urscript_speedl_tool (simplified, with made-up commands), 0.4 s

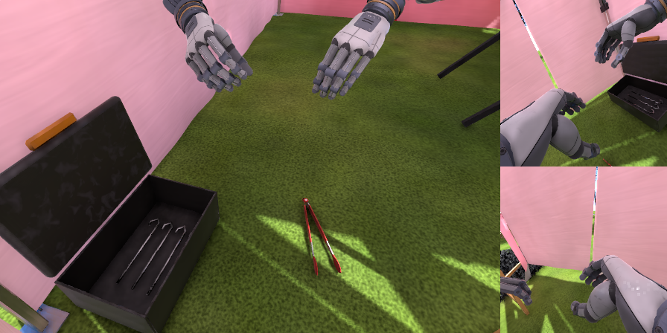R -12 215 497, 73 61 -32, -23 -22 -95, 42, tips 15 19 124, 21 75 125, 4 75 125, -12 76 122, -27 78 109. L 158 251 527, -26 96 -7, 57 21 80, 71, tips 15 -4 125, 21 -90 126, 4 -90 125, -12 -91 122, -28 -93 108. Camera 760, 1 67 74, 100 -1 0

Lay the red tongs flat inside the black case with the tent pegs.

right: speedl(in_tool([0.008, 0.029, 0.029, 0.49, -0.21, -0.49]), a=5)
right: rq_move(144)
right: set_thumb([0.000, 0.000, 0.000])
right: set_index([0.000, 0.000, 0.000])
right: set_middle([0.000, 0.000, 0.000])
right: set_ring([0.000, 0.000, 0.000])
right: set_little([0.000, 0.000, 0.000])
left: speedl(in_tool([-0.042, 0.049, 0.023, -0.37, -0.30, 0.37]), a=5)
left: rq_move(66)
left: set_thumb([0.000, 0.000, 0.000])
left: set_index([0.000, 0.000, 0.000])
left: set_middle([0.000, 0.000, 0.000])
left: set_ring([0.000, 0.000, 0.000])
left: set_little([0.000, 0.000, 0.000])
